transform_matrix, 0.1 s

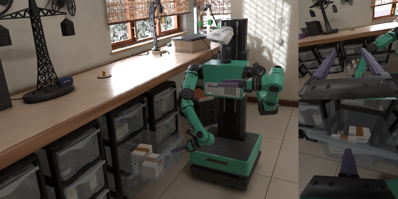R 466 -184 145, 15 -87 -47, -99 -17 0, 0. L 497 121 597, 1 -100 -7, -100 0 -6, 80. Camera 1741 507 968, -79 -52 -32, -52 85 -8
right matrix: 0.081 -0.985 0.150 0.466 -0.462 -0.170 -0.871 -0.184 0.883 0.001 -0.469 0.145; gripper: 0.000
left matrix: -0.062 -0.998 0.006 0.497 -0.069 -0.001 -0.998 0.121 0.996 -0.062 -0.069 0.597; gripper: 0.080

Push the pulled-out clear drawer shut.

right matrix: 0.065 -0.989 0.132 0.464 -0.412 -0.147 -0.899 -0.228 0.909 0.004 -0.417 0.143
left matrix: -0.063 -0.998 0.005 0.497 -0.070 -0.001 -0.998 0.121 0.996 -0.064 -0.069 0.597
